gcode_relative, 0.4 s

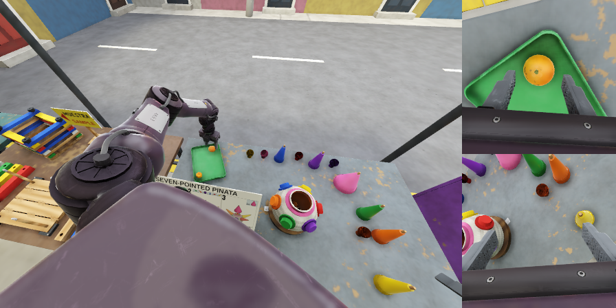R 398 -400 1090, 54 26 -80, -10 -92 -37, 110. L 494 524 839, 0 0 -100, 23 -97 0, 60. Base. Head 40 54. Camera 111 47 1566, 45 38 -81, 64 -77 0

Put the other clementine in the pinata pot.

T2 G91 G1 X0.5 Y-0.2 Z-26.8 A0.0 B0.0 C0.0 S56.8
